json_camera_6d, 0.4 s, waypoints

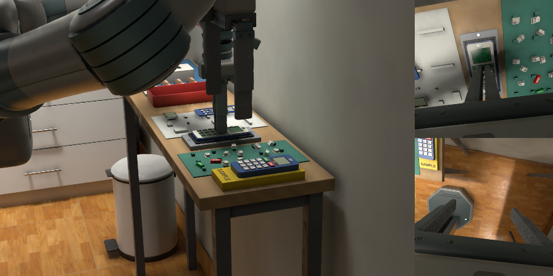R 31 -61 1056, 3 94 34, 30 32 -90, 128. L 31 -27 1617, 4 94 34, 28 31 -91, 6. Camera 555, -3 -94 -34
{"right": {"position": [0.031, -0.061, 1.056], "rotation": [0.954, -0.128, 0.271, 0.299, 0.315, -0.901], "gripper": 0.128}, "left": {"position": [0.031, -0.027, 1.617], "rotation": [0.959, -0.129, 0.252, 0.281, 0.315, -0.907], "gripper": 0.006}}

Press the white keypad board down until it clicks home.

{"right": {"position": [0.031, -0.061, 1.056], "rotation": [0.955, -0.127, 0.269, 0.296, 0.316, -0.901], "gripper": 0.128}, "left": {"position": [0.031, -0.012, 1.623], "rotation": [0.959, -0.128, 0.253, 0.281, 0.314, -0.907], "gripper": 0.008}}
